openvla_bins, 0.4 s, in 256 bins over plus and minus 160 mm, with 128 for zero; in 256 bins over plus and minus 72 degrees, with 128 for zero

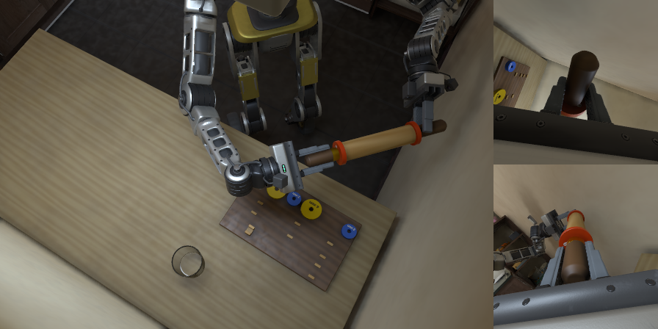R 182 -19 926, 96 -25 11, 25 97 4, 30. L 420 -83 953, -9 97 -21, 6 -20 -98, 30. Base. Camera 1139, -4 -35 -94

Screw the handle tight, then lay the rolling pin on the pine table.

128 128 128 205 108 137 63 128 128 128 128 128 128 0 128 128 128
